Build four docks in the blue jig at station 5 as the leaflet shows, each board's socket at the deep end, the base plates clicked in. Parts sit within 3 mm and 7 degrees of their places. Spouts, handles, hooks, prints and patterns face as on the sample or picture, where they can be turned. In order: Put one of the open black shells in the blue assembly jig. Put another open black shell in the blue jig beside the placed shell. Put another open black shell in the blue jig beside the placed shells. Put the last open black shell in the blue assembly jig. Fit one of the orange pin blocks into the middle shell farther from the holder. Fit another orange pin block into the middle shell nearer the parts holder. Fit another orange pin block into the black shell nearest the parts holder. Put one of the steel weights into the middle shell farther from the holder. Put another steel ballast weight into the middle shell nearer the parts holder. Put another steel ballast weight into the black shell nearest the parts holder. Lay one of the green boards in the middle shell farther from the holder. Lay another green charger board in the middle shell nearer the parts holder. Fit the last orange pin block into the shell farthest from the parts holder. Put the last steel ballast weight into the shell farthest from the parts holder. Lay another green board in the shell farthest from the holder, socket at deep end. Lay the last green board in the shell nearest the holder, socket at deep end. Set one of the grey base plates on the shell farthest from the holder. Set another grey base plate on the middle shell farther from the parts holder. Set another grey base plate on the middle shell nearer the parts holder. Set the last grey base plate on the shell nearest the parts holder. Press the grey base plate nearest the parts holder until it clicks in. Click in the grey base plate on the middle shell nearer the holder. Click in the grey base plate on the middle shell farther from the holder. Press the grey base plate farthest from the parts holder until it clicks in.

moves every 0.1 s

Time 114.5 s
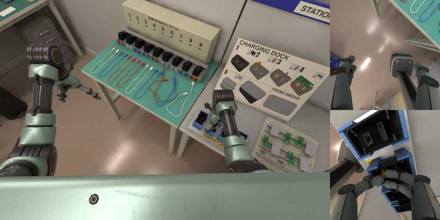C561 R561697330508598483580504559001t500489630i512508631m488506630e557626261 L407649348500600500600500501126t500575645i512426647m488426647e408616272

Rt500499500i500499500
Rt500498500i500502500m500502500
Rt500497500i500503500m500503500
Rt500495500i500505500m500505500
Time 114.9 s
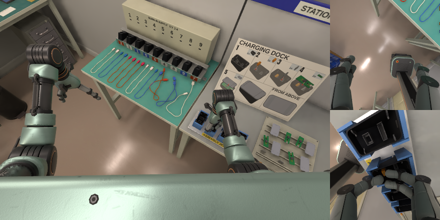C561 R561697330508598483580504559003t500488629i512509631m488507630e557626261 L407649348500600500600500501126t500575645i512426647m488426647e408616272

Rt500494501i500506500m500508501
Rt500495501i500504500m500508501
Rt500496500i500502499m500507501
Rt500497501m500506501
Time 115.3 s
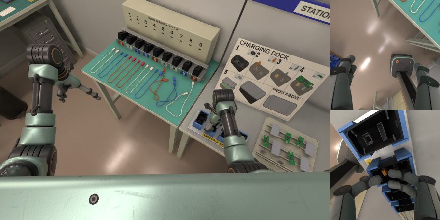C561 R561697330508598483580504559013t500484629i512514631m488514630e557626261 L407649348500600500600500501126t500575645i512426647m488426647e408616272

Rt500497501m500504501
R502496497
R506490495t500500501m500500501
R515487488t500503500i500499500m500499500
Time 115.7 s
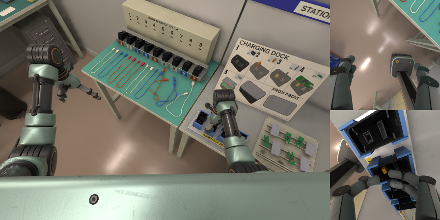C561 R562695329508598484580504559017t500482630i512514630m488517631e558626260 L407649348500600500600500501126t500575645i512426647m488426647e408616272

R528489478t500503499
R539493470t500502500i500500501m500497500
R544496466t500501500i500499500m500499500
R546499465501500501500t500501500
